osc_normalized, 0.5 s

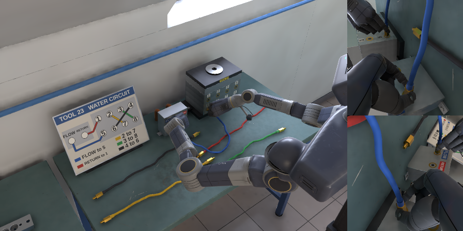R 720 -82 56, 77 -8 -63, 1 99 -12, 5, tips 16 33 124, 17 61 126, 7 45 63, -10 44 56, -22 42 51. L 721 160 81, 76 6 -64, 2 99 11, 4, tips 19 -35 124, 16 -63 126, 7 -45 63, -10 -44 56, -22 -42 50. Base. Camera -261 851 1220, 61 -43 -67, -58 -82 0

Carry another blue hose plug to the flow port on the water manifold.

[0.000, 0.000, 0.000, 0.000, 0.000, 0.000, 0.75, 0.000, -0.038, 0.001, -0.004, 0.037, -0.003, 0.000, -0.006, 0.037, -0.002, -0.003, 0.027, 0.000, -0.010, 0.027, -0.002, -0.003, 0.003, 0.000, 0.000, 0.000, 0.75, -0.017, 0.046, 0.001, 0.000, -0.032, 0.000, 0.001, 0.005, 0.037, 0.001, 0.011, 0.029, -0.001, 0.005, 0.025, 0.000, 0.000, 0.000]
